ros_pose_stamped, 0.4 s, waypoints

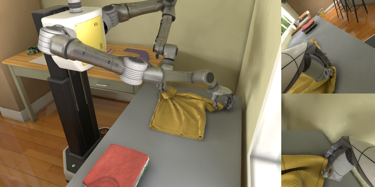R 812 118 24, 7 5 -100, 81 58 9, 35, tips 14 25 134, 25 76 136, 7 76 136, -11 76 131. L 461 155 36, 0 0 -100, 0 100 0, 0, tips 18 -44 132, 24 -61 134, 6 -61 134, -11 -58 132. Base. Camera 861 -892 700, -39 75 -53, 90 43 -5
right_pose: {position: {x: 0.8117, y: 0.1184, z: 0.0235}, orientation: {x: 0.457, y: 0.888, z: 0.039, w: 0.019}}
right_gripper: {position: 0.0355}
right_thumb: {thumb_x: 0.0143, thumb_y: 0.0245, thumb_z: 0.1342}
right_index: {index_x: 0.0245, index_y: 0.0764, index_z: 0.1356}
right_middle: {middle_x: 0.0066, middle_y: 0.0760, middle_z: 0.1357}
right_ring: {ring_x: -0.0112, ring_y: 0.0758, ring_z: 0.1310}
left_pose: {position: {x: 0.4611, y: 0.1549, z: 0.0355}, orientation: {x: 0.000, y: -1.000, z: 0.001, w: 0.001}}
left_gripper: {position: 0.0001}
left_thumb: {thumb_x: 0.0177, thumb_y: -0.0445, thumb_z: 0.1322}
left_index: {index_x: 0.0243, index_y: -0.0605, index_z: 0.1343}
left_middle: {middle_x: 0.0059, middle_y: -0.0611, middle_z: 0.1340}
left_ring: {ring_x: -0.0111, ring_y: -0.0581, ring_z: 0.1315}
base: {forward: 0.0000, left: 0.0000, turn_left: 0.000}

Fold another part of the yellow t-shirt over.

right_pose: {position: {x: 0.8117, y: 0.1184, z: 0.0275}, orientation: {x: 0.457, y: 0.888, z: 0.046, w: 0.021}}
right_gripper: {position: 0.0359}
right_thumb: {thumb_x: 0.0145, thumb_y: 0.0237, thumb_z: 0.1339}
right_index: {index_x: 0.0245, index_y: 0.0765, index_z: 0.1356}
right_middle: {middle_x: 0.0067, middle_y: 0.0766, middle_z: 0.1357}
right_ring: {ring_x: -0.0113, ring_y: 0.0779, ring_z: 0.1313}
left_pose: {position: {x: 0.4607, y: 0.1545, z: 0.0356}, orientation: {x: 0.000, y: -1.000, z: -0.001, w: 0.000}}
left_gripper: {position: 0.0000}
left_thumb: {thumb_x: 0.0176, thumb_y: -0.0518, thumb_z: 0.1292}
left_index: {index_x: 0.0236, index_y: -0.0552, index_z: 0.1324}
left_middle: {middle_x: 0.0059, middle_y: -0.0591, middle_z: 0.1332}
left_ring: {ring_x: -0.0111, ring_y: -0.0580, ring_z: 0.1315}
base: {forward: 0.0000, left: -0.0003, turn_left: 0.000}
